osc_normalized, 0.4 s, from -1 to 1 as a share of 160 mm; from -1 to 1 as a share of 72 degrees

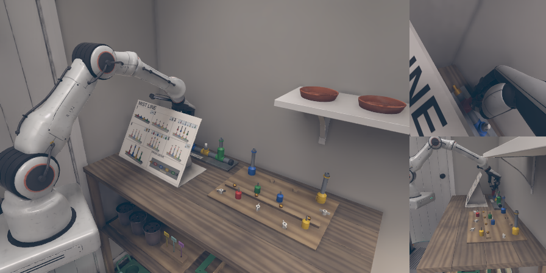R 721 375 108, -1 1 -100, 73 69 0, 3, tips 21 54 176, 34 80 177, 9 77 177, -14 58 86, -30 57 78. Base. Camera 110 -726 639, 52 74 -41, 82 -57 2

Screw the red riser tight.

[0.000, 0.000, -0.004, 0.001, 0.000, -0.213, 1.00, 0.003, 0.019, -0.007, -0.001, -0.009, -0.003, 0.000, -0.006, -0.003, 0.001, 0.005, -0.024, -0.006, 0.009, -0.024, 0.000, 0.000, 0.000]
